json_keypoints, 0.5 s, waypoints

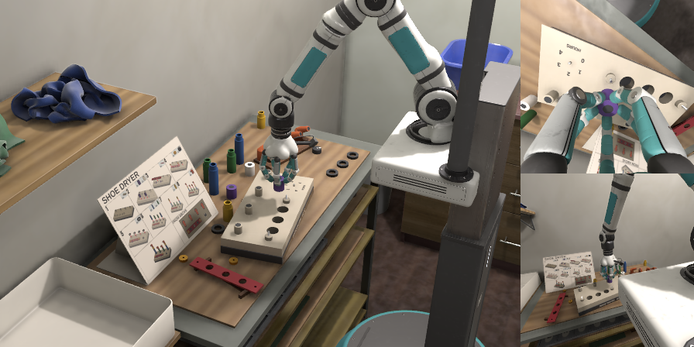R 463 162 152, 1 0 -100, 38 93 0, 29, tips 0 -19 146, 19 -6 146, 14 19 147, -15 20 147, -21 -7 146. Base. Camera -364 1903 1370, 39 -75 -53, -89 -46 0
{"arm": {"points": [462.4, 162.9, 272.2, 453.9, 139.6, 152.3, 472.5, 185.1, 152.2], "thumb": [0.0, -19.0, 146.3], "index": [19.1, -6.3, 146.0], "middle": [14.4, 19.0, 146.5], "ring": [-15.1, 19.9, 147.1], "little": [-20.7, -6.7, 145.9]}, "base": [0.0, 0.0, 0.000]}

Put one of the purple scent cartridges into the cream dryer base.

{"arm": {"points": [432.3, 197.9, 238.5, 425.6, 182.6, 118.4, 439.4, 213.7, 118.5], "thumb": [0.0, -10.4, 142.0], "index": [9.2, 0.7, 140.9], "middle": [3.0, 8.6, 139.5], "ring": [-2.1, 6.9, 138.1], "little": [-8.6, -1.4, 139.8]}}
